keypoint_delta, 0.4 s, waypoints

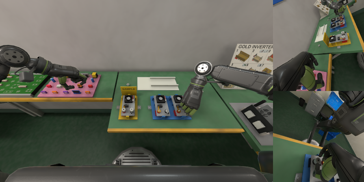R 277 449 240, 0 100 0, -40 0 -92, 12, tips 17 28 106, 17 66 108, 7 44 74, -10 40 63, -22 39 57. L -303 349 322, 0 100 0, -82 0 -57, 15, tips 17 -26 106, 17 -68 108, 6 -44 74, -10 -40 66, -21 -39 60. Base. Head 0 50. Camera 497, 0 77 64, 100 0 0

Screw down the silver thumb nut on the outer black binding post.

R501500497473499495527499506t500500500i500500500m500500500r500500503l501500502 L500499500496501497503501502t500500500i500500500m500500500r500500500l501500500 B500500500
